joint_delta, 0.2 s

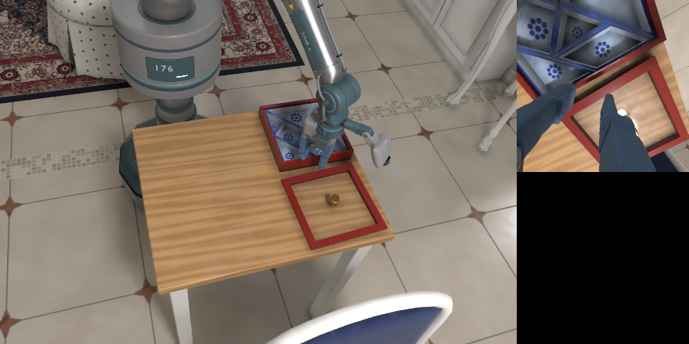R joints -36 54 80 2 43 72, 565 390 69, 2 4 -100, 60 80 5, 40. Torso joints 183. Base. Camera 1236 44 1007, -56 15 -81, 13 99 9

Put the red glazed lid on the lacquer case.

R517583324504568482500 B500500500
